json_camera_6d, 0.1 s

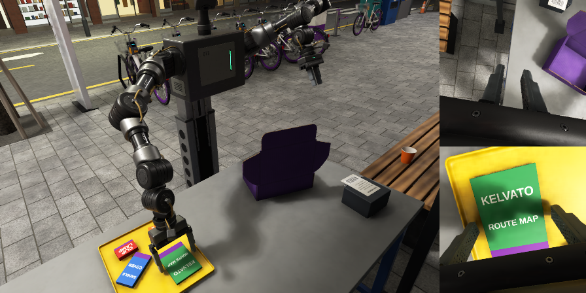R -133 348 866, 23 93 28, -79 35 -51, 106. L 432 -286 1228, 32 94 10, -82 33 -47, 25. Base. Camera 747, -7 -87 -50
{"right": {"position": [-0.133, 0.348, 0.866], "rotation": [0.571, 0.110, -0.814, -0.789, 0.348, -0.507], "gripper": 0.106}, "left": {"position": [0.432, -0.286, 1.228], "rotation": [0.473, -0.071, -0.878, -0.819, 0.331, -0.469], "gripper": 0.025}, "base": [0.000, 0.000, 0.000]}

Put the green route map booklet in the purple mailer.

{"right": {"position": [-0.132, 0.352, 0.868], "rotation": [0.571, 0.108, -0.814, -0.789, 0.347, -0.507], "gripper": 0.106}, "left": {"position": [0.433, -0.286, 1.228], "rotation": [0.473, -0.072, -0.878, -0.819, 0.331, -0.469], "gripper": 0.025}, "base": [0.000, 0.000, 0.001]}
